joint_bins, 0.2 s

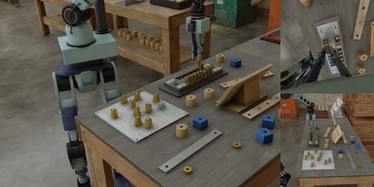R joints -48 44 21 83 -18 56 -37, 306 502 103, 0 0 -100, 94 35 0, 19. Torso joints 400. Base. Camera 1637 -174 704, -85 24 -47, 31 95 -7

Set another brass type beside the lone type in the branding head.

126 133 127 129 126 122 130 21 128 128 128 128
